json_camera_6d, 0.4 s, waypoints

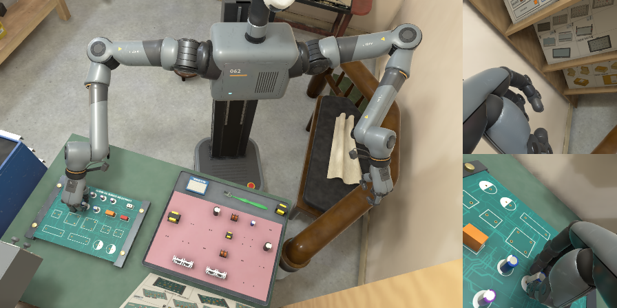R -535 182 1128, -11 49 87, -26 83 -50, 7, tips 17 33 123, 24 57 124, 6 55 125, -14 43 56. L 478 141 1096, -8 50 86, -36 -82 44, 11, tips 17 -28 107, 26 -65 109, 6 -44 75, -13 -40 66. Base. Camera 1164, 8 -49 -87
{"right": {"position": [-0.535, 0.182, 1.128], "rotation": [0.959, 0.281, -0.040, -0.262, 0.826, -0.499], "gripper": 0.007, "thumb": [0.017, 0.033, 0.123], "index": [0.024, 0.057, 0.124], "middle": [0.006, 0.055, 0.125], "ring": [-0.014, 0.043, 0.056]}, "left": {"position": [0.478, 0.141, 1.096], "rotation": [-0.930, 0.273, -0.248, -0.359, -0.823, 0.440], "gripper": 0.011, "thumb": [0.017, -0.028, 0.107], "index": [0.026, -0.065, 0.109], "middle": [0.006, -0.044, 0.075], "ring": [-0.013, -0.040, 0.066]}, "base": [0.000, 0.000, 0.000]}

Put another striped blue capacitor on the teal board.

{"right": {"position": [-0.537, 0.183, 1.131], "rotation": [0.959, 0.281, -0.034, -0.259, 0.824, -0.503], "gripper": 0.000, "thumb": [0.018, 0.046, 0.119], "index": [0.024, 0.052, 0.123], "middle": [0.006, 0.049, 0.122], "ring": [-0.013, 0.043, 0.056]}, "left": {"position": [0.478, 0.140, 1.096], "rotation": [-0.931, 0.268, -0.249, -0.355, -0.825, 0.439], "gripper": 0.011, "thumb": [0.017, -0.028, 0.108], "index": [0.026, -0.066, 0.109], "middle": [0.006, -0.044, 0.075], "ring": [-0.013, -0.040, 0.066]}, "base": [0.000, 0.000, 0.000]}
